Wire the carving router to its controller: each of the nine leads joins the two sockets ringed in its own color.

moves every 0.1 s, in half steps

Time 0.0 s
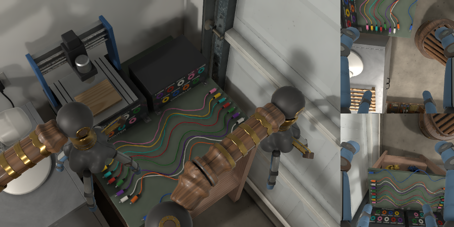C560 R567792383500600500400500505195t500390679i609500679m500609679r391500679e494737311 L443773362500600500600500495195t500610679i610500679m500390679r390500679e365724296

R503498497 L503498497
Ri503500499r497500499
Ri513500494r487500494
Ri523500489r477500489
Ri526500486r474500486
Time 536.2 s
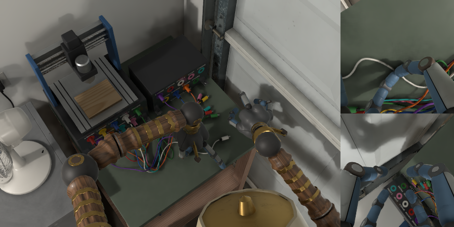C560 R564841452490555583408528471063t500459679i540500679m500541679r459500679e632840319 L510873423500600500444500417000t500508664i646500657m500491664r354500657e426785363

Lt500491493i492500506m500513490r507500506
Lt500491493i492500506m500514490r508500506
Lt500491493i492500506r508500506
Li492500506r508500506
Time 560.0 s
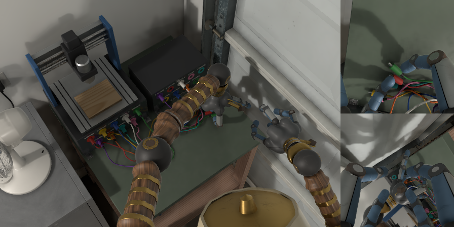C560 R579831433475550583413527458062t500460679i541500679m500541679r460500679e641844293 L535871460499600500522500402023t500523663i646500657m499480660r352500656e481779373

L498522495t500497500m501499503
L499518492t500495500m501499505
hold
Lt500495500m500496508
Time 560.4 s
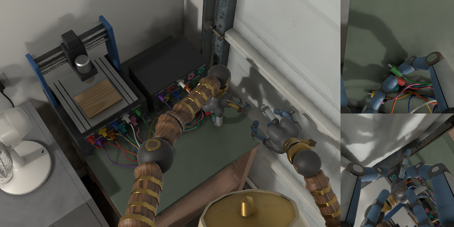C560 R579831433475550583413527458062t500460679i541500679m500541679r460500679e641844293 L535872460499600500522501402012t500518663i646500657m500487655r352500655e482779373

R497498499 Lt500495500m500496508
Lt500495500
Lt500498500m500496508
Lt500501500
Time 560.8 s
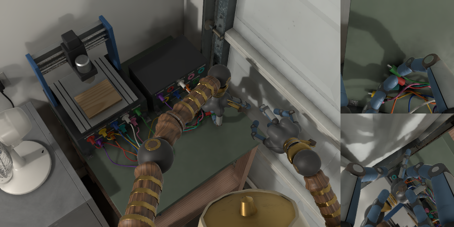C560 R579831433475550583413527458062t500460679i541500679m500541679r460500679e641844294 L535872461499600501522501402007t500514663i646500657m500488655r352500655e482779373

Lm500497507
hold
Lm500496508
Lm500495509
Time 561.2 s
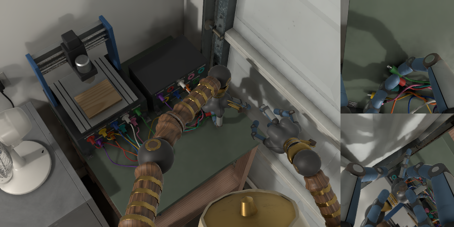C560 R579831433475550583413527458062t500460679i541500679m500541679r460500679e641844294 L535873460499600500522500402003t500516663i646500657m500493654r352500655e482780373

Lm500495509
Lm500495509
Lt500497498i499500501m500492507
Lt500494496i495500505m500495505r506500506
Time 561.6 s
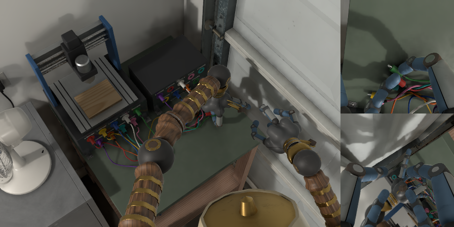C560 R579831433475550583413527458062t500460679i541500679m500541679r460500679e641844294 L535873460499600500522500402002t500517664i646500657m500495654r352500655e482779373

Lt500493496i493500506m500496505r507500506
Lt500494496i492500506m500498505
Lt500494496i493500506m500498504r507501506
Lt500494496i492500506m499499504r507501506
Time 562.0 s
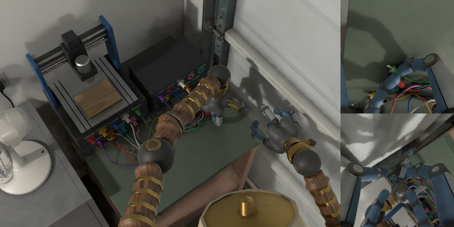C560 R579831433475550583413527458062t500460679i541500679m500541679r460500679e641844294 L535873460499600500522500402001t500515663i638500664m501494654r354499657e483780373

Lt500493495i492500506r508501506
Li496500503m499500503
R508512483e528488485 L498496496t500492494i501500499m499501502r508501506
R522534462e575464458 L498476496
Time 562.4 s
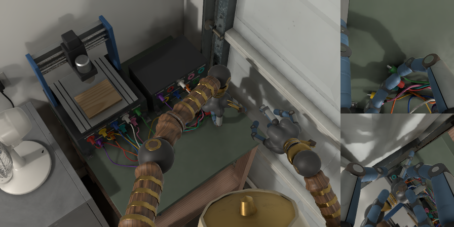C560 R580832432475550583413527458062t500460679i541500679m500541679r460500679e643843292 L535872460499600500522500402000t500512661i631500670m500495654r357498659e482779373

R535548445e590450436 L500454496t500494496i499500500m500502501r508502506
R536550438e594438435 L499434494i501500499r508501506
R534552439e597424446 L499426492t500495497m500503500r508501505e479466512
R532554440e593416457 L500422491499502498500t500498502i521500484m500497507r490500493e483462512
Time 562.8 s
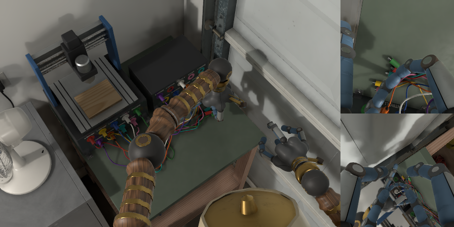C560 R588843420476549584413527459062t500460679i541500679m500541679r460500679e663830277 L535860460499600500522500402000t500510661i625500674m500495656r366500666e475775375

R533554442e582414462 L509432485499504498500t500497502
R536552443e571418467 L517444475500506500500t500496501m500499505
R523536459e547444482 L516468476498506501500t500494499m500503503
R508512483 L506488489t500497497m500501499
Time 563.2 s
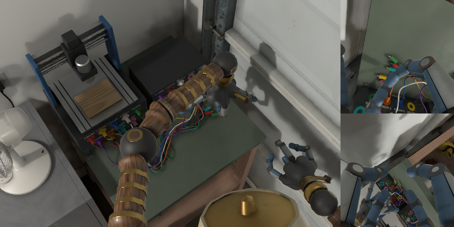C560 R595854409476549584413527459062t500460679i541500679m500541679r460500679e677815268 L538848456499600500518500402000t500508665i643500660m500493663r354500658e470770376

R499500498 Lt500496496i499500500m500503497r503500503
Lm500503498
Lt500495497i498500501m500504498r505500504
Lt500496497i501500500r504500504
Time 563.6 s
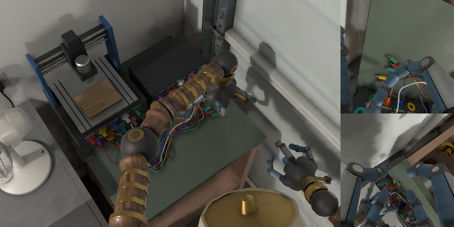C560 R595854409475550583413527458062t500460679i541500679m500541679r460500679e677814269 L538849456500600499518499402000t500508664i637500665m500493663r358500661e471770376

L498500496t500497497i504500497m500503498
L495518502500498500500t500501498m500498499r501500500
L492538506502496499500t500509499i505500496m500490500r497500497
L492548508502496499500t500512499i505500495m500485501
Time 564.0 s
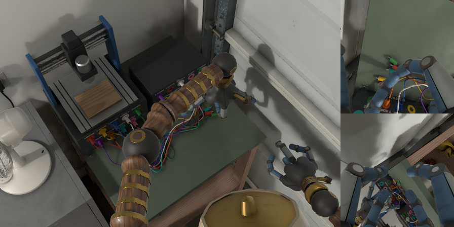C560 R595854409475550583413527458062t500460679i541500679m500541679r460500679e677814269 L538853457500600499519499402001t500511663i642500662m500490662r363500665e472772376

L492546508502496499500t500512500m500487501r495500496
L495542504502496499500i504500496
L495536502502496499500t500502500r495500496
L496530500i505500496r495500495
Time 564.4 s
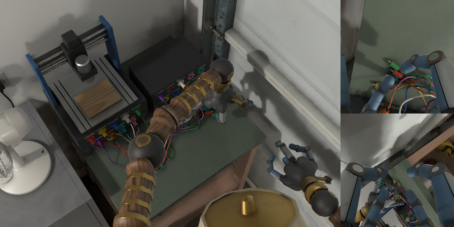C560 R595854409475550583413527458062t500460679i541500679m500541679r460500679e677814269 L537863459500600500522500403025t500523663i642500661m500478663r358500661e476776375

L497528499i505500496m500501500
L497526499m500501500r496500496
L497524499r495500495
L498522496r494500494
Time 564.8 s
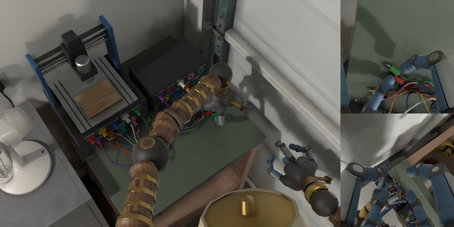C560 R595854409475550583413527458062t500460679i541500679m500541679r460500679e677814269 L536869459500600500522500403024t500522663i645500659m500478663r357499660e479779373

L500522496r494501494
L500518491r494501494
L503510488
L501508487r498502497
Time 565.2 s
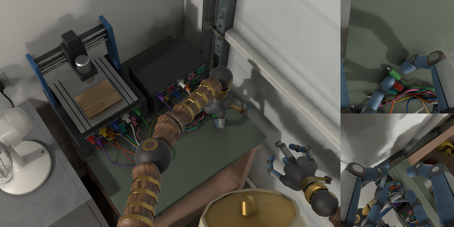C560 R595854409475550583413527458062t500460679i541500679m500541679r460500679e677814269 L537873458499600500522500402024t500522663i645500659m500479662r351499654e480781373

L500508485r500502499e494504501
L500506485e494502501
L502504484m499499502r500502499
Lm499499502r501503499
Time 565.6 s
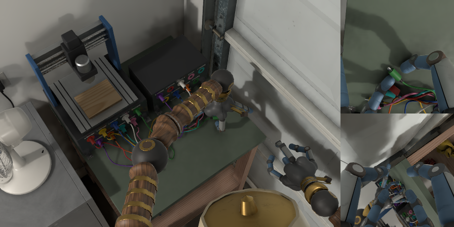C560 R595854409475550583413527458062t500460679i541500679m500541679r460500679e677814269 L537873456499600500521501402024t500522663i645500659m501479662r351499654e477781373

Lm499499502r500503498
Lr499503498
Lt500495500i501500499m499500500r503502502
Lr503501503
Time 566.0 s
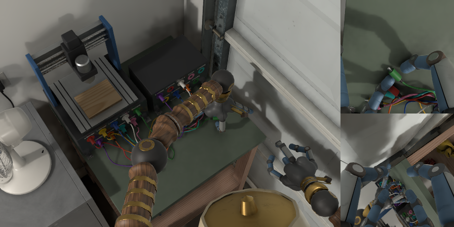C560 R595854409475550583413527458062t500460679i541500679m500541679r460500679e677814269 L537873456499600500521501402023t500521663i645500659m500479663r351499655e477781373

Lt500495500
Lt500495500
Lt500495500
Lt500495500
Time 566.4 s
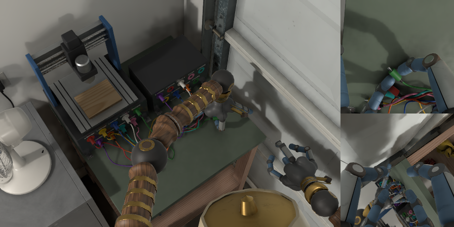C560 R595854409475550583413527458062t500460679i541500679m500541679r460500679e677814269 L537874456499600500521500402015t500514663i644500659m500479663r352498656e477781373

Lt500495500
Lt500495500
Lt500499499m500501499
Lt500497497i500500499m500506497r504502503
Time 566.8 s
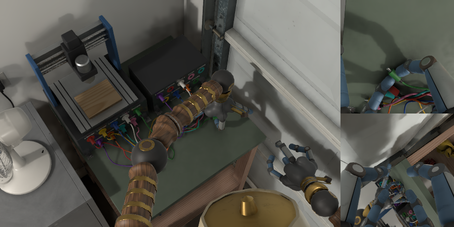C560 R595854409475550583413527458062t500460679i541500679m500541679r460500679e677814269 L537873456499600500521500402011t500509664i644500659m500479663r352498656e477781373

Lt500494495i496500503m500511494r508502507
Lt500492494i493500506m500513493r512502510
Lt500493494i494500505r512502510
Li495500504r513503510
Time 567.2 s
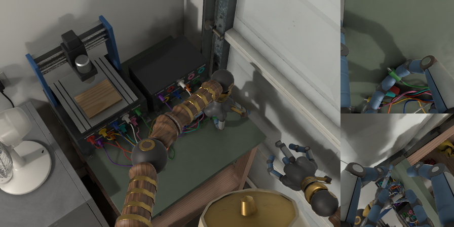C560 R595854409475550583413527458062t500460679i541500679m500541679r460500679e677814269 L537873456498600500521500402008t500509663i635500667m501482662r358496661e478781373

Lt500492494i495500503r512504509
Li495500503
Lr510504508
hold
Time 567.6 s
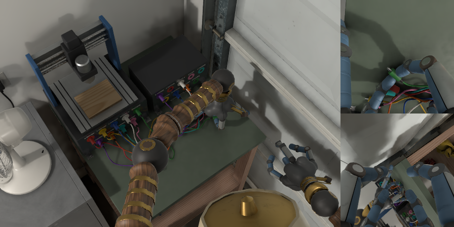C560 R595854409475550583413527458062t500460679i541500679m500541679r460500679e677814269 L537873456498600500521501402008t500509663i632500669m500482662r362496664e478780373

R513500479e517478488 L501494493
R533500455e548432479 L499474494i497500502
R545500439e565394480 L499454494
R547500438e563382490 L500440496
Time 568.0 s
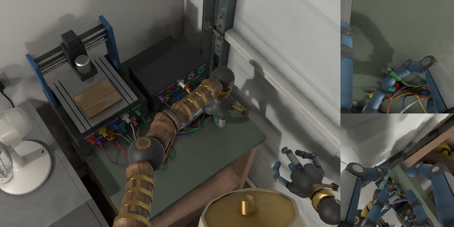C560 R601854401476549583413527459062t500460679i541500679m500541679r460500679e685801264 L537868455499600500522500402008t500509663i625500674m500482662r367498669e474779374

R531500456e540416497 L500430496
R512500482e518464505 L500426496t500493494r502501501
Re504492509 L507432486499502498500t500494495m500508495
L516442478499506498500m500509495
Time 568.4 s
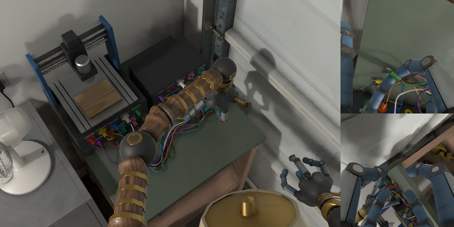C560 R605854395475550583413527458062t500460679i541500679m500541679r460500679e691791263 L539853454500600501522501402008t500509663i625500674m500482662r374500673e469773376

L528458464498512501500m500508495
L540478452498516501500
L549492443500518500500t500495496m500507496e509500500
L553500437500520500500t500496497m500506497
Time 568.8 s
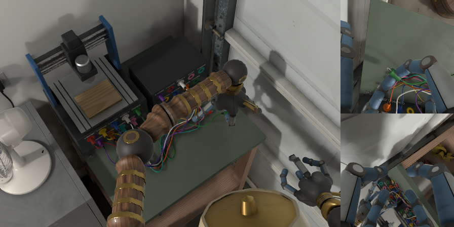C560 R605854395475550583413527458062t500460679i541500679m500541679r460500679e691790263 L547847445500600501511500401008t500509663i625500674m500481662r376500674e468771376

L552502435500520500500i505500497m500505497
L554504435497520499500r494500496
L554508435497520499500
L551510438500520500500i503500498e526504499
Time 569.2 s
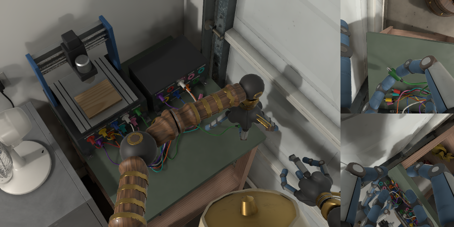C560 R605854395475550583413527458062t500460679i541500679m500541679r460500679e691790263 L559849431500600500495500400009t500510663i629500671m500481662r375500674e470774375

L542514447500518500500r494500496
L535520456499514498500m500506496r495500497
L524534470499510498500m500505497
L512544482
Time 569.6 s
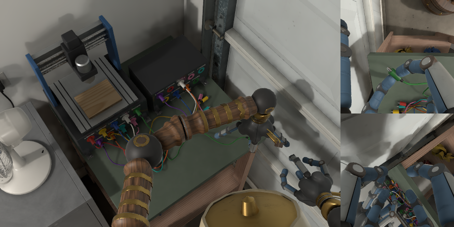C560 R605854395475550583413527458062t500460679i541500679m500541679r460500679e691791263 L568854422500600500484500401009t500510663i630500671m500481662r371500671e474777374

L504554489500502500500
L500556496r499500499
L501556497e516522491
L499556498t500496497e516520493
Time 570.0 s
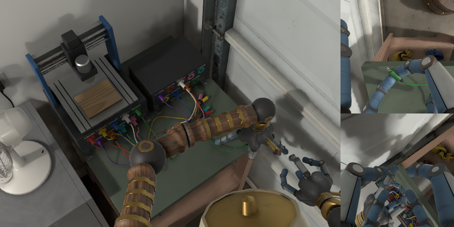C560 R605854395475550583413527458062t500460679i541500679m500541679r460500679e691790263 L568867420500600500483500401009t500510663i630500671m500481662r372500672e476783372

L497540497t500498499m500502499
L497516497t500501500m500499500r497500498
hold
Lt500502499m500498499
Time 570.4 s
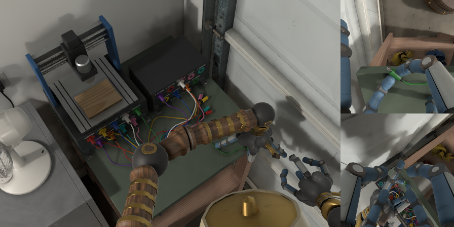C560 R605854395475550583413527458062t500460679i541500679m500541679r460500679e691791263 L568872420499600500483500401011t500511664i630500671m500480663r373500672e477785372

Lt500502499
Lt500504500m500496500r497500498
Lt500514500i508500494m500491501r488500492
Lt500517500i511500492m500488502r483500487
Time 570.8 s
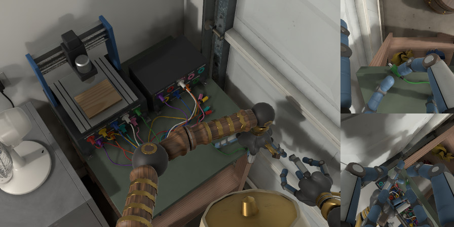C560 R605855395475550583413527458062t500460679i541500679m500541679r460500679e691791263 L568872420499600500483500401022t500517663i631500670m500476662r371500671e477785372

Li508500494m500492501
Lm500497500r494500495
Lt500501500i505500496m500501500r495500496
Li505500496m500502500r495500496
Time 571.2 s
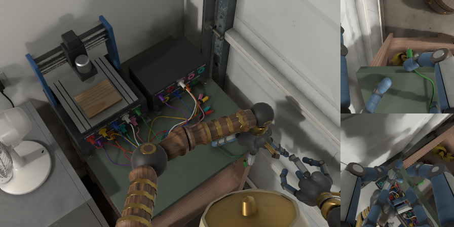C560 R605854395475550583413527458062t500460679i541500679m500541679r460500679e691791263 L568872420500600500483500401042t500530663i638500664m500468663r360500663e477785372

Li505500496
Li505500495r496500496
Li504500496
Li504500496
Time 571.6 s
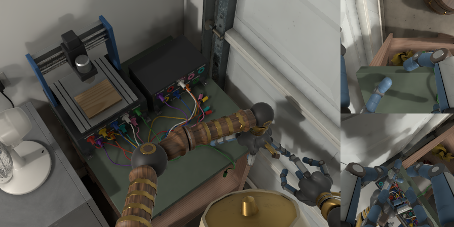C560 R605854395475550583413527458062t500460679i541500679m500541679r460500679e691791263 L568872420500600500483500401040t500530663i641500662m500470663r355500658e477785372

Li503500497
hold
L499474498
L499440498i503500497
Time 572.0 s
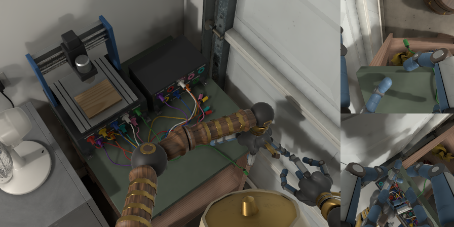C560 R605855395475550583413527458062t500460679i541500679m500541679r460500679e691791263 L568870420500600500483500401040t500530663i640500663m500470663r354500657e476784372

L497422499i506500495
L497420497e497460512
L497420499501498502500i505500496e499458512
L495420502503494501500i503500497e501460513
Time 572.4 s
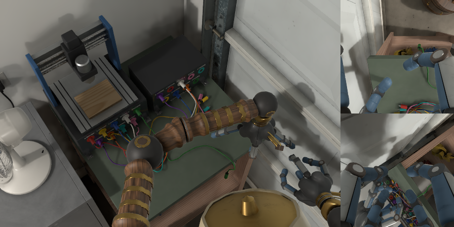C560 R605854395475550583413527458062t500460679i541500679m500541679r460500679e690791263 L568853421500600501484501401040t500530663i645500659m500470663r354500657e474776375

L491422508506488504500e500460511
L485422515510480507500e502456510
L483424521514474507500e504456509
L479424527517470508500e503454507
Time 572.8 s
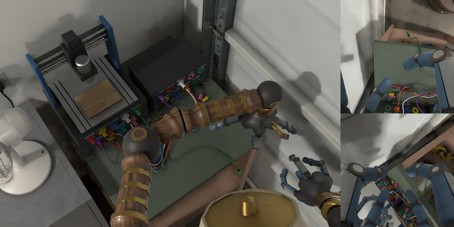C560 R605854395475550583413527458062t500460679i541500679m500541679r460500679e691791263 L566836425496600508498508400040t500530663i646500657m500470663r354500657e472767377

L475424528519466509500e508450508
L475426528519466509500
L483446521514476507500
L494478507506490504500
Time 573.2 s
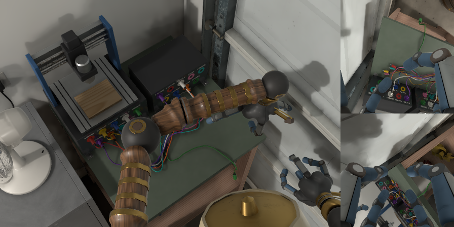C560 R605854395475550583413527458062t500460679i541500679m500541679r460500679e691791263 L561821431487597519520521404040t500530663i646500657m500470663r354500657e473757378

L497496499
hold
hold
hold
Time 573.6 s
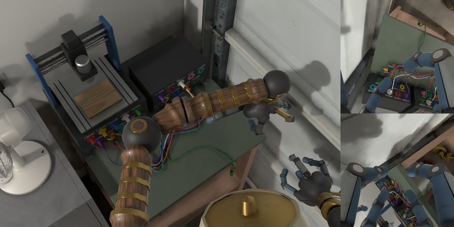C560 R605855395475550583413527458062t500460679i541500679m500541679r460500679e691791263 L561821431486597520520522405040t500530663i646500657m500470663r354500657e473757378

R497498497
L497500497
hold
hold
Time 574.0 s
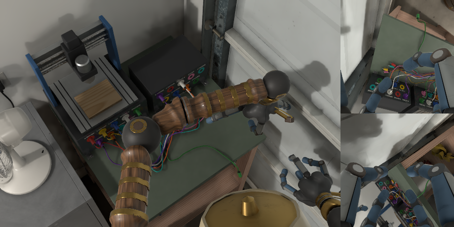C560 R605855395475550583413527458062t500460679i541500679m500541679r460500679e691791263 L561821431486597520520522405040t500530663i646500657m500470663r354500657e473757378

R497498499
hold
hold
hold
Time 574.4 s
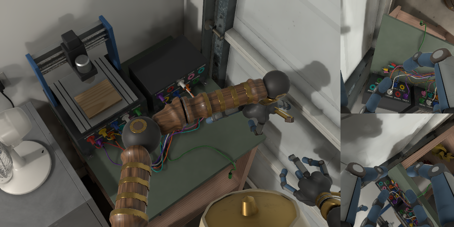C560 R605855396475550583413527458062t500460679i541500679m500541679r460500679e691791264 L561821431486597520520522405040t500530663i646500657m500470663r354500657e473757378

hold
hold
hold
hold
